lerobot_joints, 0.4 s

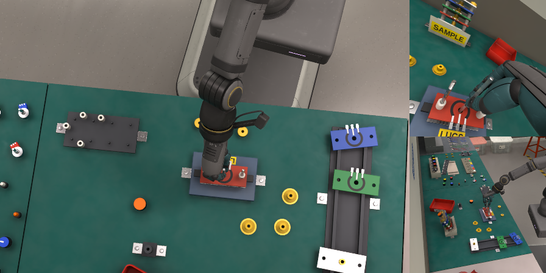R joints -19 6 -23 118 29 20 -11, 511 23 87, 5 25 -97, 98 -18 0, 0, tips 13 32 105, 14 46 106, 5 37 56. Torso joints 430. Base. Camera 703 50 1344, -20 -6 -98, -27 96 -1
{"j1.pos": -18.9, "j2.pos": 5.7, "j3.pos": -22.7, "j4.pos": 118.1, "j5.pos": 28.6, "j6.pos": 19.7, "j7.pos": -11.4, "grip.pos": 0, "thumb_x.pos": 12.8, "thumb_y.pos": 32.0, "thumb_z.pos": 104.7, "index_x.pos": 13.6, "index_y.pos": 45.8, "index_z.pos": 105.9, "middle_x.pos": 5.3, "middle_y.pos": 36.7, "middle_z.pos": 56.2, "t1.pos": 429.9, "forward.pos": 0.0, "left.pos": 0.0, "turn_left.pos": 0.0}

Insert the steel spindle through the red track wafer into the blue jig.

{"j1.pos": -16.0, "j2.pos": 5.2, "j3.pos": -19.8, "j4.pos": 121.9, "j5.pos": 39.1, "j6.pos": 14.7, "j7.pos": -22.4, "grip.pos": 0, "thumb_x.pos": 13.5, "thumb_y.pos": 38.5, "thumb_z.pos": 102.9, "index_x.pos": 14.7, "index_y.pos": 39.1, "index_z.pos": 103.7, "middle_x.pos": 5.3, "middle_y.pos": 36.7, "middle_z.pos": 56.1, "t1.pos": 429.9, "forward.pos": 0.0, "left.pos": 0.0, "turn_left.pos": 0.0}
